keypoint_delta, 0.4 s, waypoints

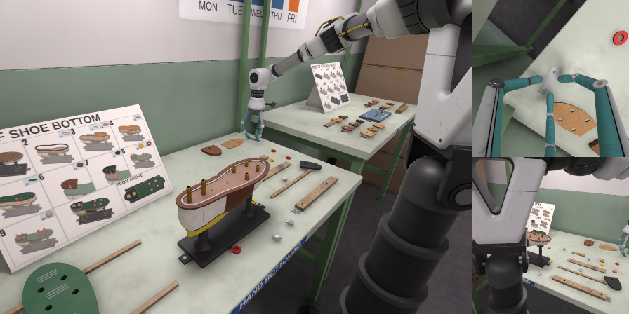R 114 464 1152, 0 100 0, -51 0 -86, 34, tips 0 -24 199, 21 12 199, -20 11 199. Base. Camera 482, 2 45 89, 100 -5 0

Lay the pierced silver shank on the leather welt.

R500509500497500496503500504t500505500i496498500m504498500 B500500500
